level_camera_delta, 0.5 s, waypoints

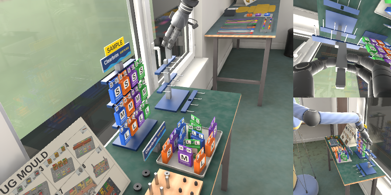R 55 366 1106, -48 87 13, -28 -1 -96, 21, tips 0 -24 158, 15 20 160, -15 19 160. Base. Camera 692, -6 50 86, 99 13 0

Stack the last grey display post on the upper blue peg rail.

R478504528501517500486t500507497i500493497m500493497 B500500500
